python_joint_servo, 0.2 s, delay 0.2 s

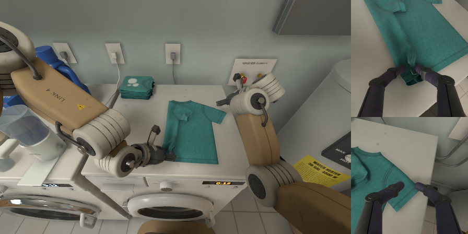R joints 43 -10 -12 88 63 -91 28, 590 -189 73, 62 18 -76, 27 -96 0, 20, tips 0 -19 146, 0 18 146. L joints 107 9 -124 130 -45 -47 -96, 372 50 17, 53 -38 -76, -46 -88 12, 18, tips 0 19 146, 0 -15 146. Torso joints 457. Base. Head 3 46. Camera 106 4 478, 69 4 -72, 5 -100 0
right.servo_j([0.758, -0.177, -0.211, 1.536, 1.092, -1.580, 0.486])
right.gripper.move(0.020)
right.move_thumb(0.000, -0.019, 0.146)
right.move_index(0.000, 0.018, 0.146)
left.servo_j([1.861, 0.159, -2.166, 2.268, -0.790, -0.825, -1.679])
left.gripper.move(0.018)
left.move_thumb(0.000, 0.019, 0.146)
left.move_index(0.000, -0.015, 0.146)
torso.move(0.457)
base.move(0.000, 0.000, 0.000)
head.move(0.051, 0.799)

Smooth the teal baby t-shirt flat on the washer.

right.servo_j([0.759, -0.177, -0.210, 1.535, 1.091, -1.580, 0.486])
left.servo_j([1.868, 0.092, -2.166, 2.262, -0.856, -0.835, -1.587])
left.gripper.move(0.036)
left.move_thumb(0.000, 0.022, 0.146)
left.move_index(0.000, -0.031, 0.147)
